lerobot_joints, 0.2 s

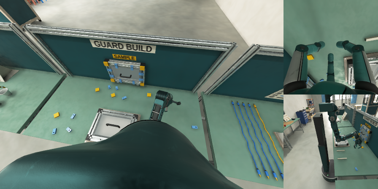R joints 7 7 113 -19 -85 -153, 455 -78 132, -1 1 -100, -79 62 1, 38, tips 0 -27 152, 23 13 153, -24 14 153. Torso joints 811. Base. Camera 97 16 842, 52 12 -85, 22 -97 0
{"j1.pos": 6.7, "j2.pos": 7.4, "j3.pos": 112.9, "j4.pos": -19.2, "j5.pos": -85.4, "j6.pos": -152.9, "grip.pos": 26, "thumb_x.pos": 0.0, "thumb_y.pos": -27.5, "thumb_z.pos": 152.4, "index_x.pos": 23.3, "index_y.pos": 13.5, "index_z.pos": 152.6, "middle_x.pos": -23.7, "middle_y.pos": 13.7, "middle_z.pos": 152.9, "t1.pos": 811.2, "forward.pos": 0.0, "left.pos": 0.0, "turn_left.pos": 0.0}

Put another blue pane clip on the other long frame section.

{"j1.pos": 16.3, "j2.pos": 10.4, "j3.pos": 108.1, "j4.pos": -19.4, "j5.pos": -83.4, "j6.pos": -152.7, "grip.pos": 26, "thumb_x.pos": 0.0, "thumb_y.pos": -26.7, "thumb_z.pos": 152.6, "index_x.pos": 23.0, "index_y.pos": 13.7, "index_z.pos": 152.6, "middle_x.pos": -23.4, "middle_y.pos": 13.7, "middle_z.pos": 152.8, "t1.pos": 811.2, "forward.pos": 0.0, "left.pos": 0.0, "turn_left.pos": 0.0}
